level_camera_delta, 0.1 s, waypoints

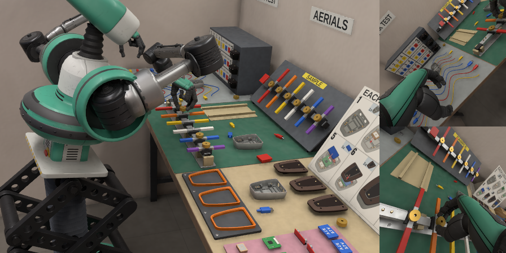R -4 587 1426, 0 100 -9, 100 -1 -1, 17, tips 15 30 124, 24 61 125, 6 64 125, -10 43 56, -22 42 51. L -237 498 1784, 0 100 1, -100 0 -5, 50, tips 15 -14 125, 24 -79 125, 7 -80 125, -10 -40 66, -21 -39 59. Base. Camera 670, 1 42 91, 100 -4 0

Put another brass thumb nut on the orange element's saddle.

R500506501500500500485t501513496i499493498m500494498r500500500l501500500 L500499500499501500499t500501500m500500500r500500500l500500500 B500500500
